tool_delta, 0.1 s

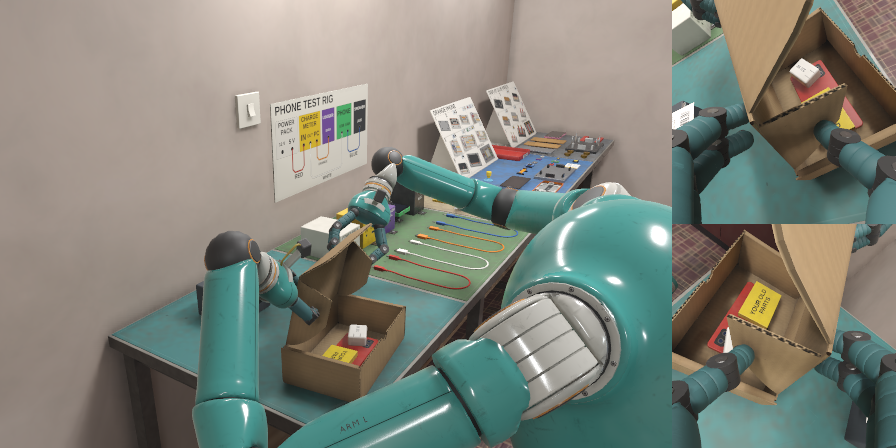R 28 464 1032, -35 64 -68, -90 -44 5, 45, tips 0 -31 145, 12 32 147, -12 30 146. L -61 463 858, 34 64 68, 58 43 -69, 45, tips 0 32 146, 12 -30 146, -12 -31 146. Base. Camera 630, 0 35 93, 100 1 0

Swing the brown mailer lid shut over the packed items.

R502483508501500500500t500500500i500499501m500500500 L504518507501500499499t500500500i500500500m500500500 B500500500
